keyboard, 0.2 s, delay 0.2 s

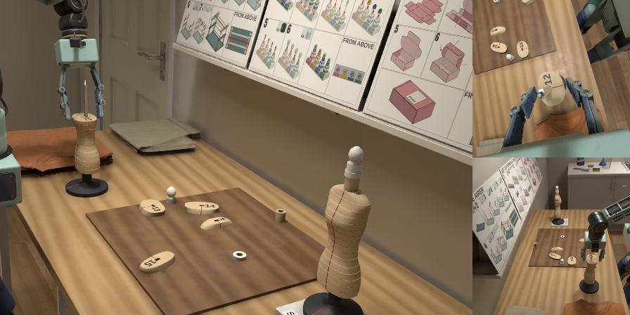R -366 417 1459, 18 94 -30, -86 0 -51, 72. Base. Camera 634, 2 33 94, 100 -7 0

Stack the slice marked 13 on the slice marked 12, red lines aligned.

> d2 r7 s3
